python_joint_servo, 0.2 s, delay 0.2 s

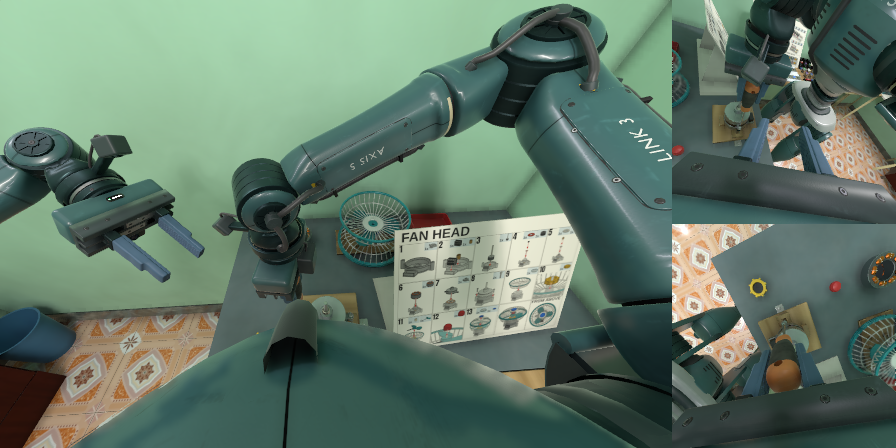R joints 107 7 -104 115 -80 72 -152, 298 38 1007, 0 0 -100, 97 -24 0, 32. L joints 63 65 -59 109 143 -93 -65, 308 181 1107, -55 -68 -48, -83 50 24, 42. Torso joints 444. Base. Head -8 48. Camera 108 -11 1371, 66 -9 -74, -14 -99 0
right.servo_j([1.861, 0.116, -1.823, 2.004, -1.395, 1.256, -2.647])
right.gripper.move(0.032)
left.servo_j([1.091, 1.130, -1.025, 1.911, 2.491, -1.619, -1.131])
left.gripper.move(0.042)
torso.move(0.444)
base.move(0.000, 0.000, 0.000)
head.move(-0.141, 0.836)

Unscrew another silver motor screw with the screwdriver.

right.servo_j([1.903, 0.108, -1.853, 2.006, -1.371, 1.213, -2.106])
right.gripper.move(0.000)
left.servo_j([1.090, 1.131, -1.025, 1.911, 2.490, -1.619, -1.133])
